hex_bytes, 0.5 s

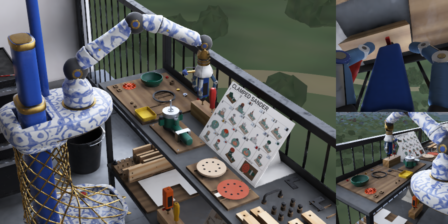R 168 1159 2189, 1 100 1, 28 -1 96, 70, tips 0 -43 147, 37 21 147, -37 21 147. Base. Camera 1298, 0 50 86, 100 0 0

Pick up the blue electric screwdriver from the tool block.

800800800800800800BCA8008DD7ED7267837E08DA7887E1800800800
